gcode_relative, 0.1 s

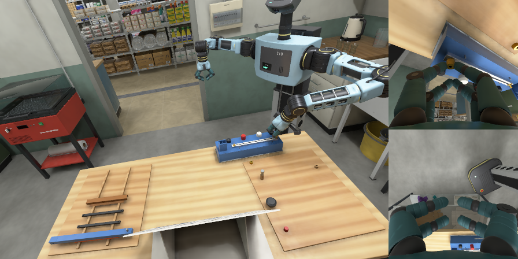R 362 -340 234, 0 0 -100, -87 50 0, 13, tips 19 -15 109, 19 14 109, -19 15 109, -19 -15 109. L 373 213 102, 1 -43 -90, 100 2 0, 10, tips 19 8 130, 19 -18 131, -19 -6 130, -19 5 130. Base. Camera 1083 678 770, -39 -70 -60, -81 57 -14

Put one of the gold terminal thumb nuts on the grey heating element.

T1 G91 G1 X0.0 Y0.0 Z0.0 A0.0 B0.0 C0.0 S12.5
T2 G91 G1 X0.2 Y-0.2 Z-1.1 A0.5 B0.3 C2.0 S8.5
T2 M100 (thumb) 0.0 3.1 1.0
T2 M100 (index) 0.0 -5.0 2.0
T2 M100 (middle) 0.0 -5.1 2.0
T2 M100 (ring) 0.0 5.1 2.1
